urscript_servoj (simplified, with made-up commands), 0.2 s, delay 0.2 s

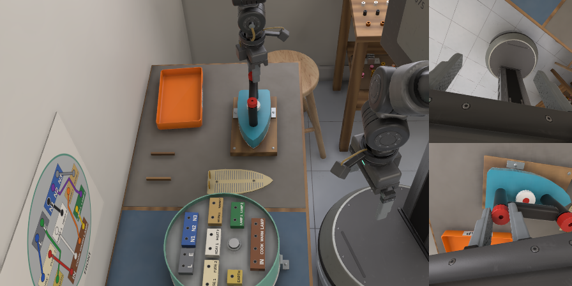R joints 106 48 -123 125 -66 -4 162, 418 -327 923, 0 0 -100, -2 100 0, 25. L joints 140 19 -138 144 -39 10 -161, 347 202 1052, 0 0 -100, 0 -100 0, 110. Torso joints 761. Base. Camera 712 675 1930, -9 -62 -78, -96 27 -10
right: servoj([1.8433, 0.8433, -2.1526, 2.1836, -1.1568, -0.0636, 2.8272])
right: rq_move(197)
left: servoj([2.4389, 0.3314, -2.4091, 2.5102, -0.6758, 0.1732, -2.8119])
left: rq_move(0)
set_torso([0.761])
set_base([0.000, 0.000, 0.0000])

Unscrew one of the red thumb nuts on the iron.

right: servoj([1.8579, 0.8345, -2.1744, 2.1794, -1.1412, -0.0571, 1.9569])
right: rq_move(228)
left: servoj([2.4423, 0.3345, -2.4091, 2.5078, -0.6765, 0.1794, -2.8154])
set_torso([0.760])
set_base([0.000, 0.000, 0.0002])
